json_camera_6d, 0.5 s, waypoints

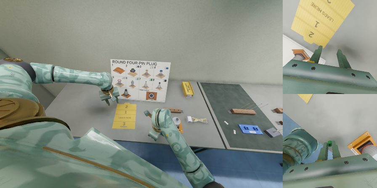R 83 230 548, -1 63 78, 58 -63 52, 14. L -197 59 657, 0 64 77, -94 27 -23, 48. Base. Head 28 50. Camera 620, 0 -64 -77
{"right": {"position": [0.083, 0.230, 0.548], "rotation": [-0.812, -0.456, 0.365, 0.584, -0.627, 0.516], "gripper": 0.014}, "left": {"position": [-0.197, 0.059, 0.657], "rotation": [0.351, 0.718, -0.601, -0.936, 0.268, -0.227], "gripper": 0.048}, "base": [0.000, 0.000, 0.000], "head": [0.494, 0.879]}

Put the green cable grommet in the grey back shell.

{"right": {"position": [0.168, 0.151, 0.525], "rotation": [-0.816, -0.447, 0.366, 0.578, -0.630, 0.519], "gripper": 0.000}, "left": {"position": [-0.258, 0.027, 0.700], "rotation": [0.655, 0.580, -0.484, -0.755, 0.498, -0.426], "gripper": 0.048}, "base": [0.001, 0.000, 0.001], "head": [0.489, 0.882]}
